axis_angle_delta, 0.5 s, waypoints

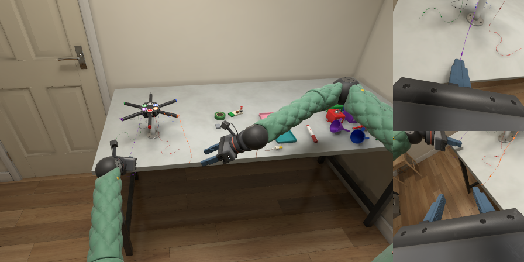R 765 -12 924, 68 46 -57, 53 -85 -5, 60. L 1061 144 828, 49 -68 -54, -81 -58 0, 0. Camera 305 541 1582, 54 -59 -60, -73 -68 1

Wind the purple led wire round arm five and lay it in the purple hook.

right position: 0.0 0.1 0.0; rotation: -0.65 0.76 0.00 0.4
left position: -0.1 0.4 1.2; rotation: 0.24 0.69 -0.68 0.1
